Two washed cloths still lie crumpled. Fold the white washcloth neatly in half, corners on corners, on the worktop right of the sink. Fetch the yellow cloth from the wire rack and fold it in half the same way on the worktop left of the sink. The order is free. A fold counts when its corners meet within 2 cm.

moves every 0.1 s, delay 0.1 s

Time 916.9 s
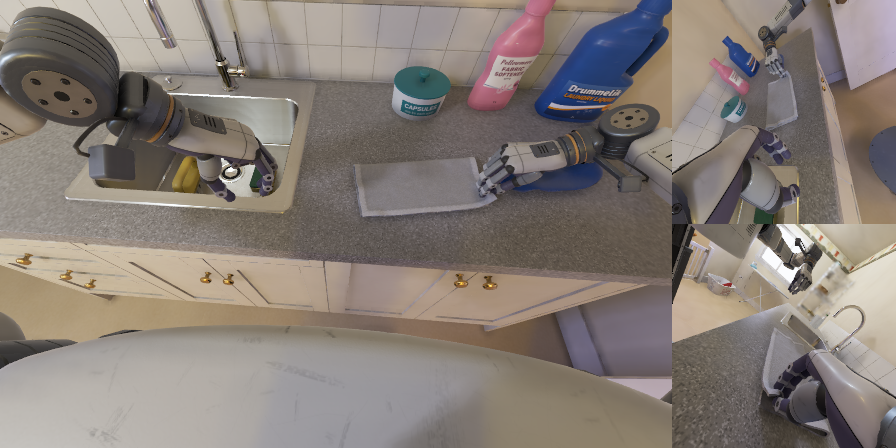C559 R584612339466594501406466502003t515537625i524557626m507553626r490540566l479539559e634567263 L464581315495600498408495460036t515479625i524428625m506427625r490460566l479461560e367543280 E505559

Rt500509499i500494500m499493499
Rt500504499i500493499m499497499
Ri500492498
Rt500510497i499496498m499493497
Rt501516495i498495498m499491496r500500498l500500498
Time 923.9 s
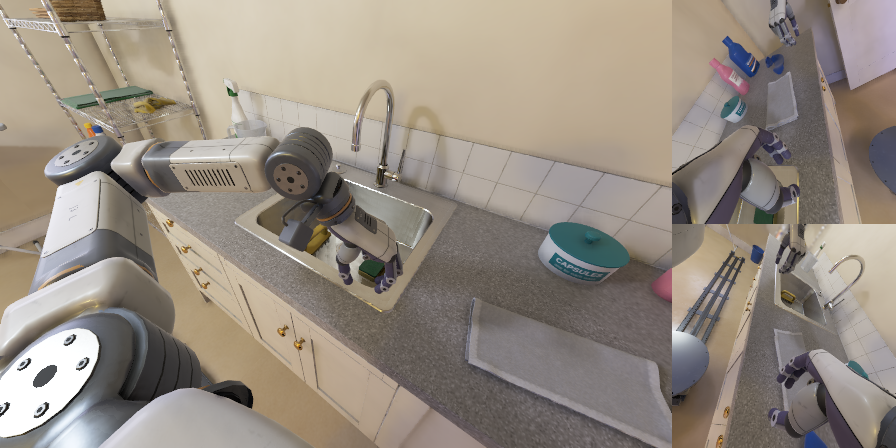C535 R606589232502600495465505593036t515521625i524573625m506572625r490540566l479539559e605554134 L524589314495600502404495529036t515479625i524428625m506427625r490460566l479461560e428551349 E545535

E571457
hold
hold
hold
hold
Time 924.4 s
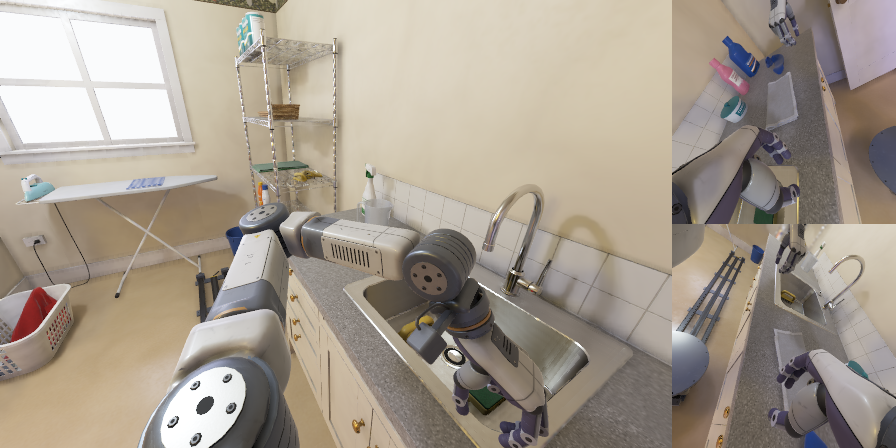C524 R602593198501600495495505600036t515521625i524573625m506572625r490540566l479539559e570558105 L549593301496600503418495557036t515479625i524428625m506427625r490460566l479461560e468555364 E563524

hold
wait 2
B500502500
B500505500
B500510500
B500516500
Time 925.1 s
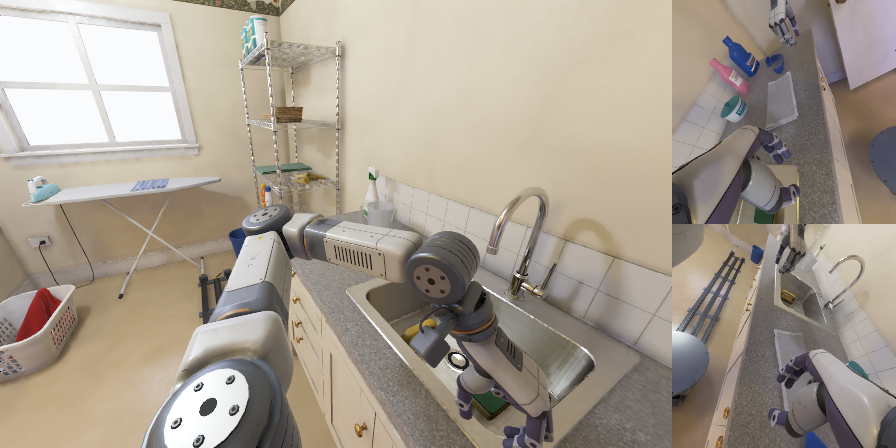C524 R602593198501600495496505600036t515521625i524573625m506572625r490540566l479539559e570558105 L549593301496600503418495557036t515479625i524428625m506427625r490460566l479461560e469555365 E563524

B500521500
B500526500
B500531500
B500536500
B500540500
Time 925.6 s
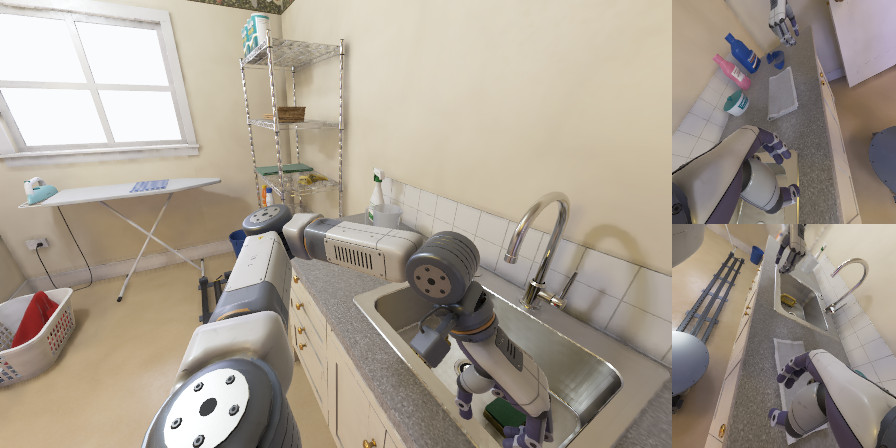C524 R602593198501600495496505600036t515521625i524573625m506572625r490540566l479539559e570558105 L549593301496600504418495557036t515479625i524428625m506427625r490460566l479461560e469555365 E563524

B500544500
B500548500
B500553500
B500556500
B500560500
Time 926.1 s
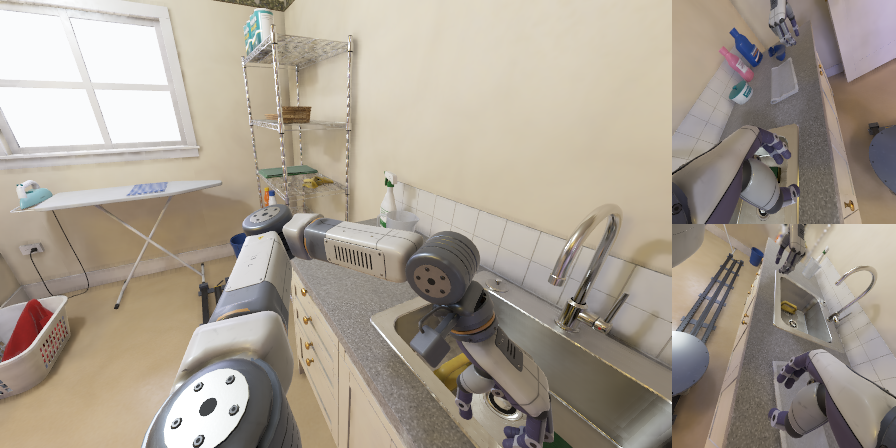C524 R602593198501600495496505600036t515521625i524573625m506572625r490540566l479539559e570558105 L549593301496600503418495557036t515479625i524428625m506427625r490460566l479461560e469555365 E563524

B500563500
B500567500
B500570500
B500571500
B500573500
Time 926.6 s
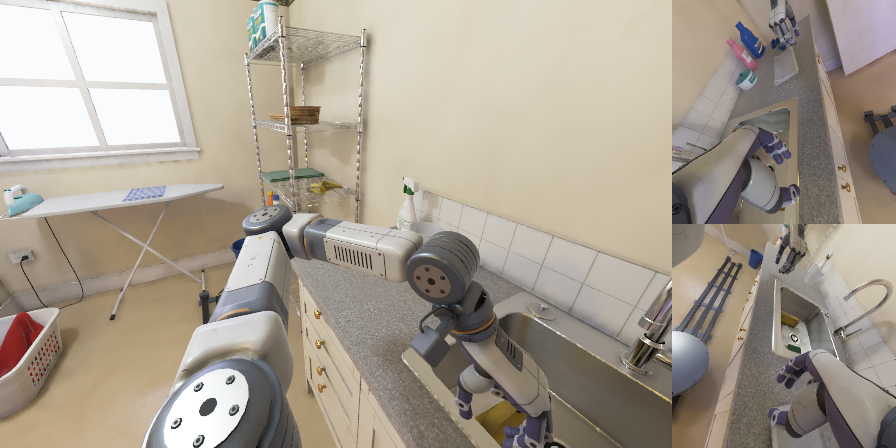C524 R602593198501600495496505600036t515521625i524573625m506572625r490540566l479539559e570558105 L550593300496600503418495557036t515479625i524428625m506427625r490460566l479461560e469555364 E563524

B500575500
B500576501
B500579501
B500579500
B500581500
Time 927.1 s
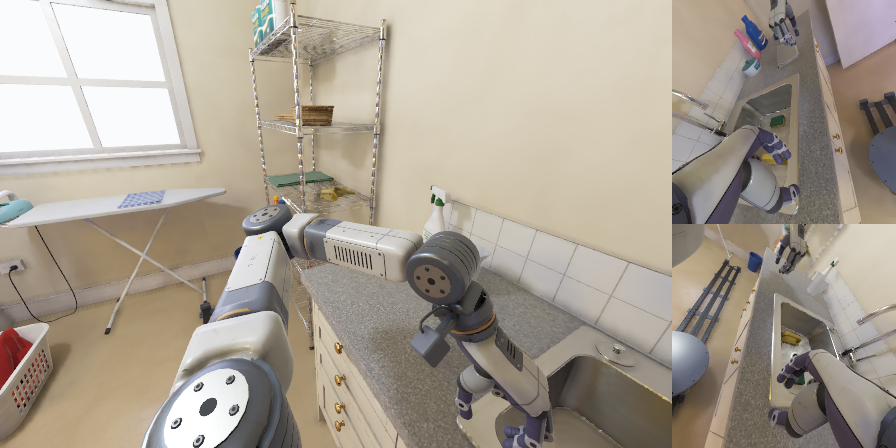C524 R602593198501600495496505600036t515521625i524573625m506572625r490540566l479539559e570558105 L550593301496600503418495557036t515479625i524428625m506427625r490460566l479461560e469555365 E563524

B500579500
B500580500
B500580500
B500579500
B500578500
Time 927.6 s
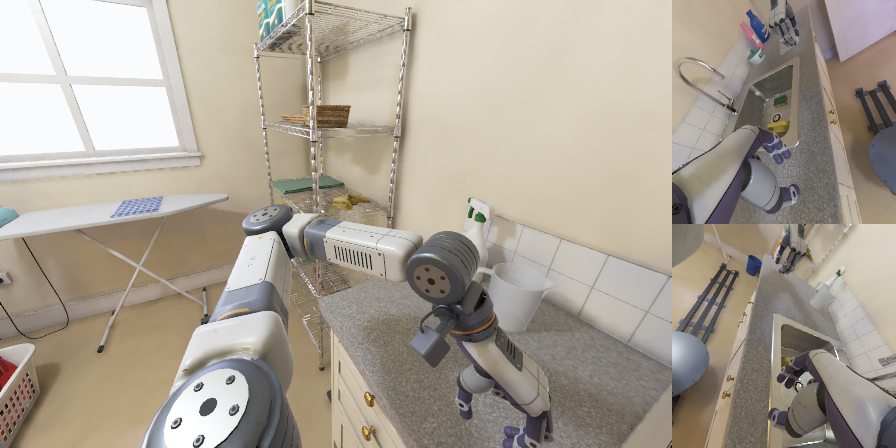C524 R602593198501600495496505600036t515521625i524573625m506572625r490540566l479539559e570558105 L550593300496600503418495557036t515479625i524428625m506427625r490460566l479461560e469555364 E563524

B500575500
B500574500
B500573500
B499569500
B500566500
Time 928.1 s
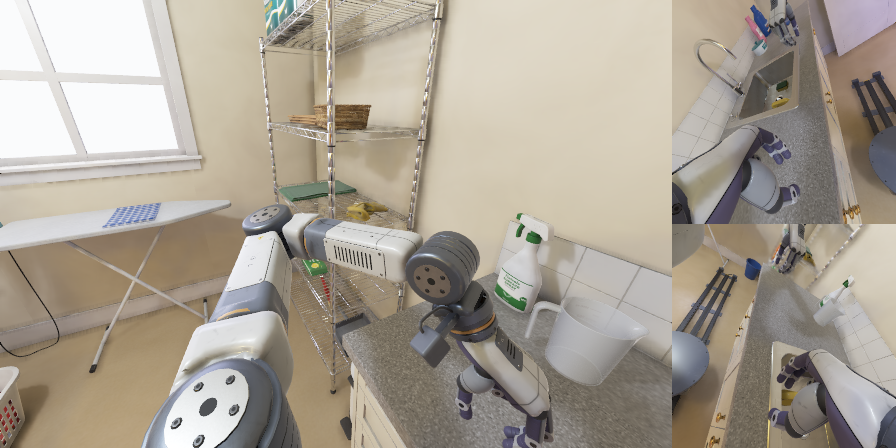C524 R602593198501600494496506600036t515521625i524573625m506572625r490540566l479539559e570558104 L550593300496600503418495557036t515479625i524428625m506427625r490460566l479461560e469555364 E563524

B500563500
B500561500
B500557500
B500554500
B500549500
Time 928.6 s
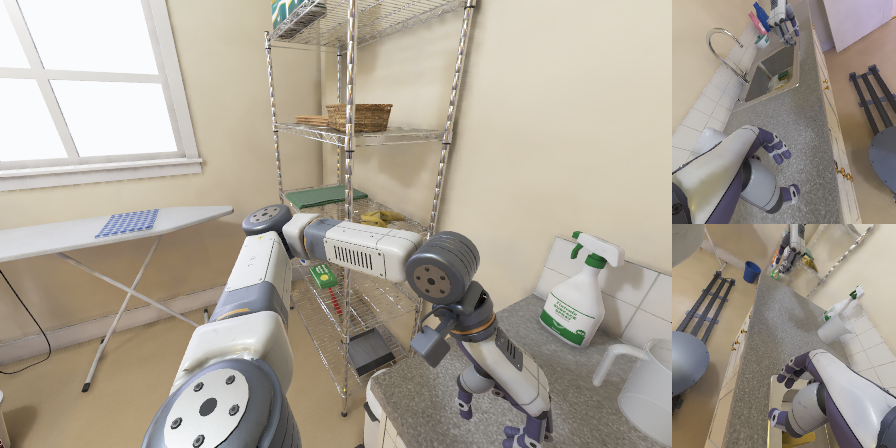C524 R602593198501600494496506600036t515521625i524573625m506572625r490540566l479539559e570558104 L550593300496600503418495557036t515479625i524428625m506427625r490460566l479461560e469555364 E563524

B500545500
B500541500
B500537500
B500532500
B500526500
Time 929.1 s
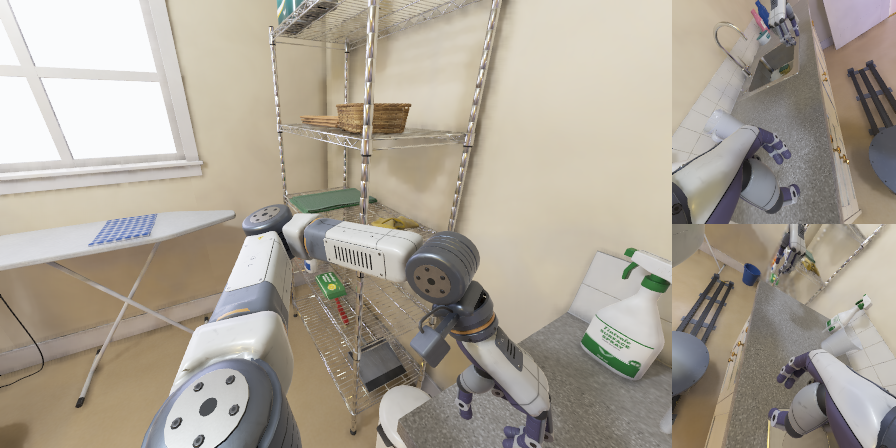C524 R602593198501600494496506600036t515521625i524573625m506572625r490540566l479539559e570558104 L550593300496600503418495557036t515479625i524428625m506427625r490460566l479461560e469555364 E563524

B500521500
B500517500
B500512500
B500507500
hold
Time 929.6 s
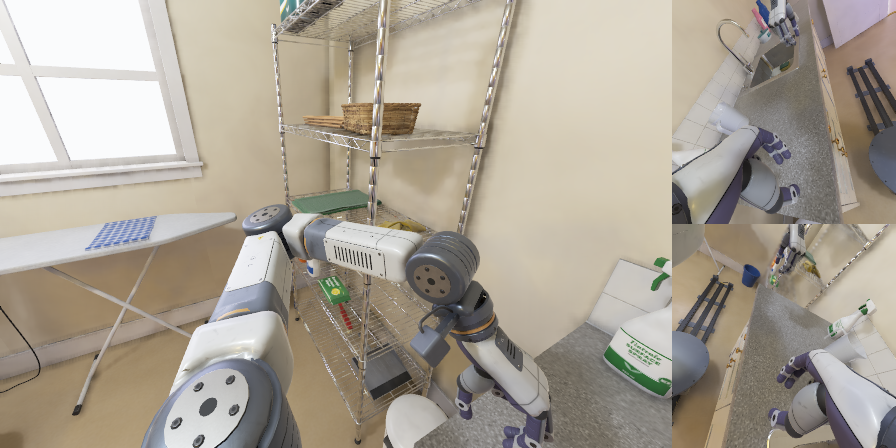C524 R602593198501600494496506600036t515521625i524573625m506572625r490540566l479539559e570558104 L550593300496600503418495557036t515479625i524428625m506427625r490460566l479461560e469555364 E563524

B500504500
B500509500
B500515500
B500520500
B500525500
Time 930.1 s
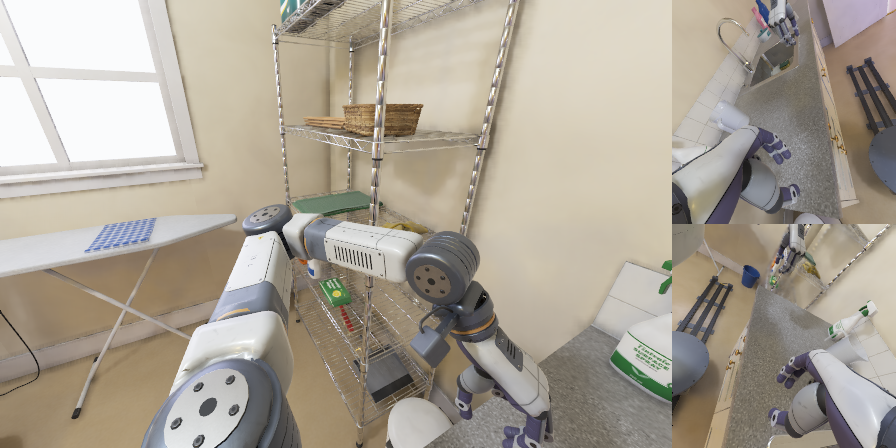C524 R602593198501600495496505600036t515521625i524573625m506572625r490540566l479539559e570558105 L549593301496600503418495557036t515479625i524428625m506427625r490460566l479461560e469555365 E563524

B500530500
B500534500
B500539500
B500544500
B500548500
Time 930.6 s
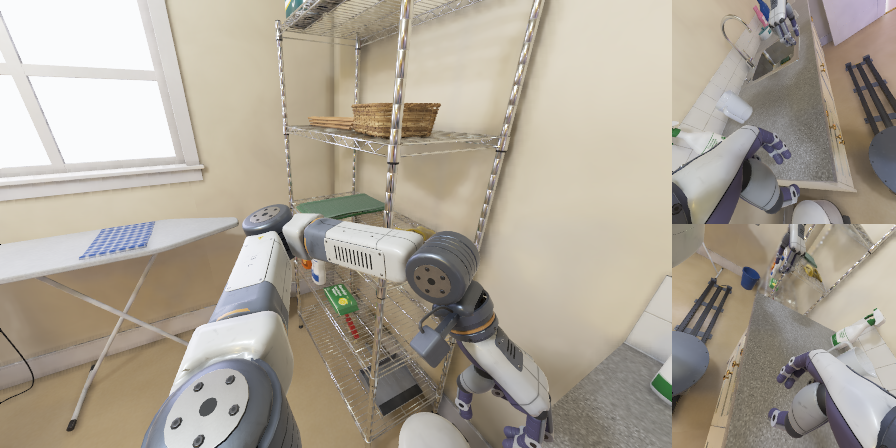C524 R602593198501600495496505600036t515521625i524573625m506572625r490540566l479539559e570558105 L549593301496600504418495557036t515479625i524428625m506427625r490460566l479461560e469555365 E563524

B500552500
B500556500
B500560500
B500564500
B500565499
